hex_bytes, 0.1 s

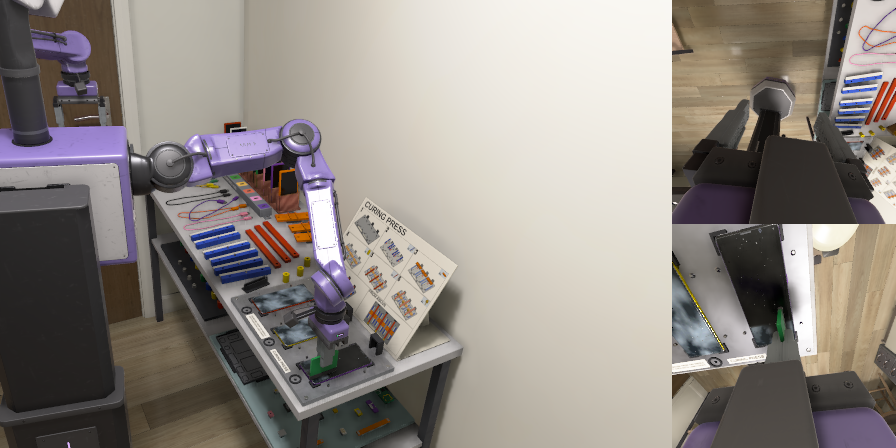R 51 866 946, 0 100 0, 52 0 -85, 4. L -646 550 1445, 0 100 0, 95 0 32, 94. Base. Camera 923, 4 48 88, 100 -9 0

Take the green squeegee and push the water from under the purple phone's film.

7FE8357E0800800800FFF800800800800800800000800800800
